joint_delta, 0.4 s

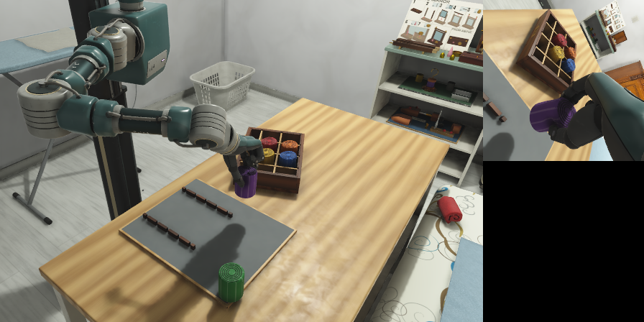R joints 80 80 -83 94 125 -62 -85, 509 -328 147, 29 3 -96, 10 99 6, 35, tips 17 21 124, 21 71 126, 4 70 126, -10 40 66, -21 39 59. Torso joints 638. Base. Camera 688 -1043 689, -21 80 -56, 96 28 4

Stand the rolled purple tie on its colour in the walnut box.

R559331506481507406509497t500502500i500499499m500500499r500500500l500500500 T497 B500500500
